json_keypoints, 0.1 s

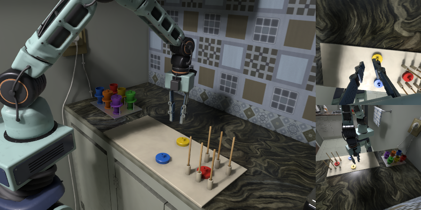R 436 -314 111, 0 1 -100, 1 -100 -1, 30. Base. Camera -378 -642 560, 81 41 -42, 46 -89 2
{"arm": {"points": [436.1, -314.9, 231.0, 435.8, -288.6, 111.2, 436.1, -338.9, 110.7]}, "base": [0.0, 0.0, 0.000]}

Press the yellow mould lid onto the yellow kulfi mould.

{"arm": {"points": [423.2, -342.3, 215.1, 422.7, -316.4, 95.3, 423.0, -366.8, 95.0]}, "base": [0.1, 0.0, 0.000]}
